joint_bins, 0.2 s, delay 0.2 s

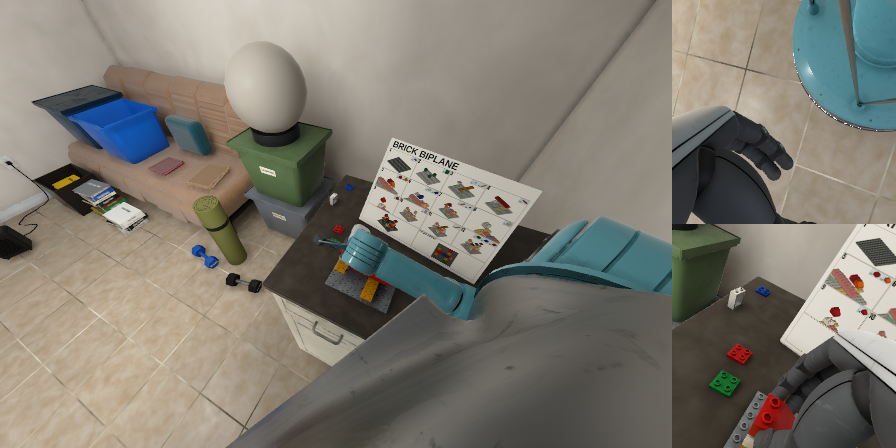R joints -4 28 -22 131 -14 -97 94, 372 -277 1008, 29 16 -94, 48 -88 0, 25, tips 15 27 124, 21 67 125, 4 67 125. L joints -17 5 -4 29 0 -17 5, -75 280 593, -69 6 -72, -73 -3 69, 52, tips 15 -13 124, 21 -80 125, 4 -80 125. Torso joints 479. Base. Head -34 49. Camera 89 -44 1533, 54 -37 -75, -57 -82 0

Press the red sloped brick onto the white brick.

127 127 127 124 127 132 129 28 128 128 128 128 128 128 128 128 128 128 128 128 129 128 127 128 138 128 128 128 128 128 128 128 128 128 128 128 128 128 128 128
